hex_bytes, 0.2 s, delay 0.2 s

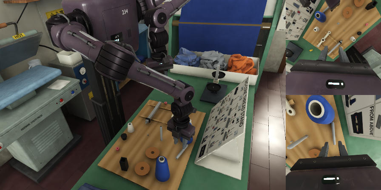R 110 670 557, 0 100 0, 75 0 -66, 32. L 42 445 735, 1 100 0, -99 0 -16, 36. Base. Camera 756, -5 57 82, 100 9 0

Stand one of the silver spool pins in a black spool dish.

80D81798F7EB80A823B58800800800800800800AC3800800800
